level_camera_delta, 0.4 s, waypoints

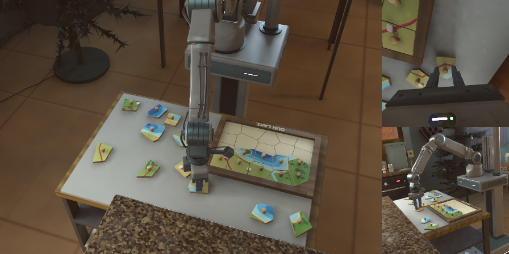R 19 1048 765, 0 100 0, 8 0 -100, 29. Base. Camera 1864, 0 72 69, 100 0 0

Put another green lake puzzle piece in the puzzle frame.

R500493500500500500471 B500500500
